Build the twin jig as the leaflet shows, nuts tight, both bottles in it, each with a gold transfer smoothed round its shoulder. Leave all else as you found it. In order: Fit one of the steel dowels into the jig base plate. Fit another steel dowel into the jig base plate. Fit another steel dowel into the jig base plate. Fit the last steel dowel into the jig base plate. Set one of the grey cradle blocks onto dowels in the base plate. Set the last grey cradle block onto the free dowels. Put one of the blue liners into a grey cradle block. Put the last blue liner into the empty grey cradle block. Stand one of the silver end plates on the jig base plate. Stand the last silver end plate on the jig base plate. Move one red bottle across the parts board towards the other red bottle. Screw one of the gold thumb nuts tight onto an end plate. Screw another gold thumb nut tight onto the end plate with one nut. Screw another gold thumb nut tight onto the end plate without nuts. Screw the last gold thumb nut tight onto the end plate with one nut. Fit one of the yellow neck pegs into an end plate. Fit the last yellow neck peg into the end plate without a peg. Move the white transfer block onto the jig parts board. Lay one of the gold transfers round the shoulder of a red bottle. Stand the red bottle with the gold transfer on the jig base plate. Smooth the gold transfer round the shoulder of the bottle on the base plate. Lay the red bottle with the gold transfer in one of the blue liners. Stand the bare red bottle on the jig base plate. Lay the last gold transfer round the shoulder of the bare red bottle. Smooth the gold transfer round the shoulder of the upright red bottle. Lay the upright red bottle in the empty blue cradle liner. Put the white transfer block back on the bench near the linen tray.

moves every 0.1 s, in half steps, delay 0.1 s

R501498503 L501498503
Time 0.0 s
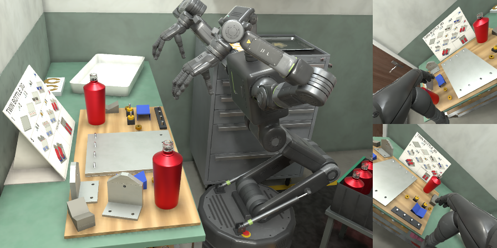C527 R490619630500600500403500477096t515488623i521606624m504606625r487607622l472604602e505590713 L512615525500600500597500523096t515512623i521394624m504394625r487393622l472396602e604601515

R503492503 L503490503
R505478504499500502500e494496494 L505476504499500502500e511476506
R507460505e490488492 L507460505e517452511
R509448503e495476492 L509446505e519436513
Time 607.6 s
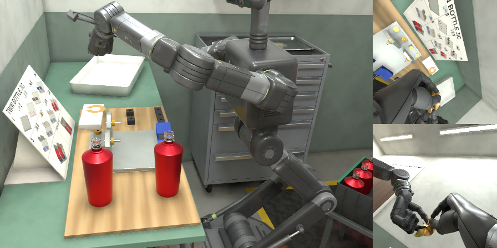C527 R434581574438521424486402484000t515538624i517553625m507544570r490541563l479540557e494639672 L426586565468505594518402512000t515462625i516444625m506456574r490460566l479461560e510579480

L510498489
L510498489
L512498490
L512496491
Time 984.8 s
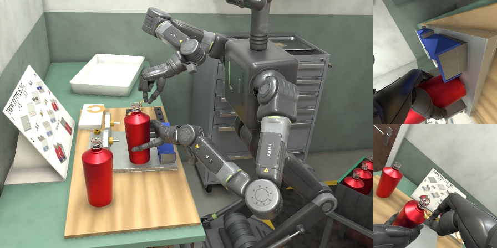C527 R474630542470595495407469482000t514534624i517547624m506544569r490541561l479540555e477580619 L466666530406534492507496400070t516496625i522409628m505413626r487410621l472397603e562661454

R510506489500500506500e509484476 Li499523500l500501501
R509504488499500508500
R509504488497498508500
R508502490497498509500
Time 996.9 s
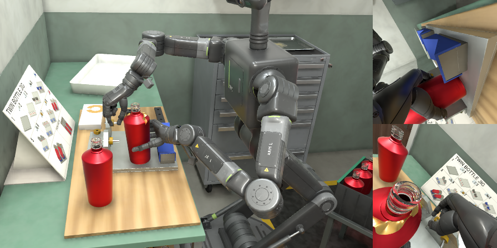C527 R446654544495600498410495456004t515533625i516560626m506544574r491540566l479539560e473607636 L466666530406534492507496400070t517497625i522410628m505414626r487410621l472399604e562661454

Li499522501l501501500
hold
R497494497497494503500
R493488491493488508500 Li499526500
R486482484489482513500
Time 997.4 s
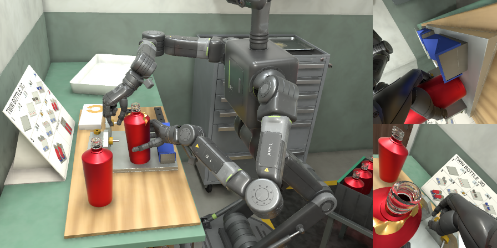C527 R445654543494600496412493454004t515533625i516560626m506544574r491540566l479539560e473608637 L466666530406534492507496400071t517497625i522408628m505414626r487410621l473399604e562661454

R484480479486476516500
R481478476483474517500 Lt496449491i499522501l500501501
R481478476483472517500e503508516
R479484475482472519500e503510516
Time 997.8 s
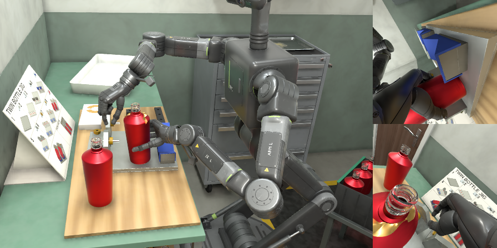C527 R441650538484598484422478441004t515533625i516560626m506544574r491540566l479539560e473610640 L466666530406534492507496400071t516497625i521408628m505414626r487410621l473398604e562661454

R481490476482472519500 Lt496450491i499527500l500499499
R481496476483472517500
R478500477483472517500 Ll499497498
R478504477483474517500 Li499523501l499498499
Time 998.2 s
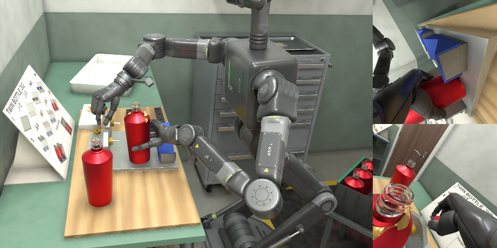C527 R436648532477592469440462430004t515533625i516560626m506544574r491540566l479539560e474614643 L466666530406534492507496400070t513496625i522410628m505413626r487410621l473397603e562661454

R482504479483476517500
R487500483487480512500 Lt501450491l499501501
R491500488490486509500 Lt502450491i499527500
R496498494
